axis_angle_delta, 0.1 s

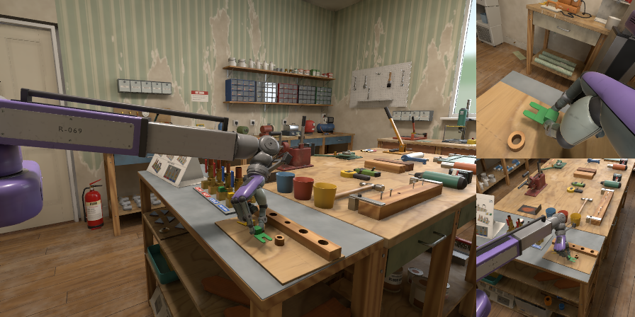R 556 -359 47, -3 -42 -91, -100 7 0, 0, tips 15 35 121, 16 63 122, 7 32 72, -8 28 66, -17 30 58. Base. Camera 167 -767 323, 62 77 -18, 78 -63 0

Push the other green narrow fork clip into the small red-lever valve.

position: 0.1 1.2 0.2; rotation: 0.00 0.02 1.00 2.5; thumb: 0.2 1.4 -0.5; index: 0.2 -1.2 -0.3; middle: 0.0 0.0 -0.1; ring: 0.0 0.0 -0.1; little: 0.0 0.1 0.0
base: 0.0 0.0 0.0
